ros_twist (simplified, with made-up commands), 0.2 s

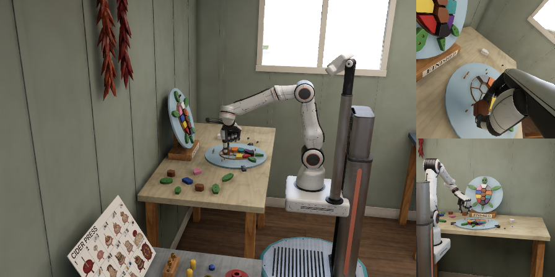R 543 -120 97, 1 1 -100, -2 -100 -1, 22, tips 22 37 176, 22 97 178, 9 64 89, -15 61 79, -31 59 72. Base. Camera 212 2207 1032, 17 -92 -35, -98 -19 1

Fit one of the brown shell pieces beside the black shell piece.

twist: {linear: {x: -0.170, y: -0.219, z: 0.000}, angular: {x: 0.03, y: 0.01, z: -0.80}}
gripper: {position: 0.007}
thumb: {thumb_x: 0.000, thumb_y: 0.000, thumb_z: 0.000}
index: {index_x: 0.000, index_y: 0.000, index_z: 0.000}
middle: {middle_x: 0.000, middle_y: 0.000, middle_z: 0.000}
ring: {ring_x: 0.000, ring_y: 0.000, ring_z: 0.000}
little: {little_x: 0.000, little_y: 0.000, little_z: 0.000}
cmd_vel: {linear: {x: 0.000, y: 0.000}, angular: {z: 0.00}}
